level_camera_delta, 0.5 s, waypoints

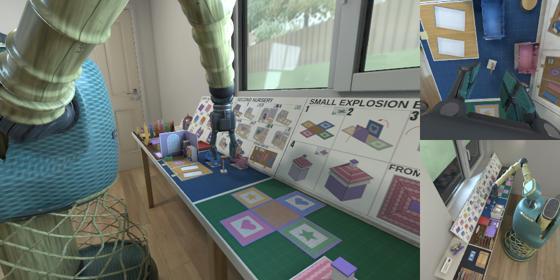R 39 221 678, 0 100 1, 99 0 14, 52. Camera 304, -1 24 97, 100 5 0

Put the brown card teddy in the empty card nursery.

R500516498500499499464
